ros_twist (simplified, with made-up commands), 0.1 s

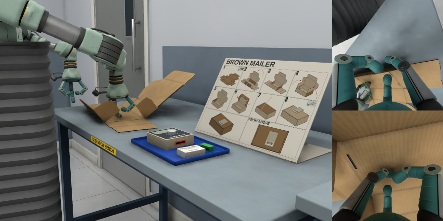R 461 83 807, 6 8 -99, 56 82 10, 17, tips 0 10 138, 17 10 109, -17 10 108. L 289 312 854, 2 -25 -97, -9 96 -25, 9, tips 0 0 147, 16 -9 108, -16 -10 108. Base. Camera 188 -1342 1125, 32 93 -20, 95 -32 0

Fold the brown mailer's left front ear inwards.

right_twist: {linear: {x: -0.006, y: -0.001, z: 0.002}, angular: {x: 0.00, y: 0.00, z: 0.00}}
right_gripper: {position: 0.024}
right_thumb: {thumb_x: 0.000, thumb_y: -0.010, thumb_z: 0.004}
right_index: {index_x: 0.000, index_y: 0.000, index_z: 0.000}
right_middle: {middle_x: 0.000, middle_y: 0.000, middle_z: 0.000}
left_twist: {linear: {x: 0.146, y: 0.006, z: 0.052}, angular: {x: 0.17, y: 0.00, z: 0.02}}
left_gripper: {position: 0.009}
left_thumb: {thumb_x: 0.000, thumb_y: 0.000, thumb_z: 0.000}
left_index: {index_x: 0.000, index_y: 0.000, index_z: 0.000}
left_middle: {middle_x: 0.000, middle_y: 0.000, middle_z: 0.000}
cmd_vel: {linear: {x: 0.000, y: 0.000}, angular: {z: 0.00}}
